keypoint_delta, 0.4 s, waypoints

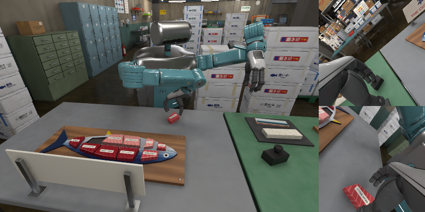R 68 436 745, 0 100 0, -84 0 54, 64, tips 15 7 125, 21 86 126, 4 86 126. L 367 250 624, 0 100 -1, 5 0 100, 45, tips 15 -16 124, 21 -77 126, 4 -77 126. Base. Camera 492, -1 48 88, 100 2 0

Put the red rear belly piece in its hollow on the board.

R500506500496500502504500498t500503500i500497500m500496500 L500500501500500505499500496t500500500i500500500m500500500 B500500500
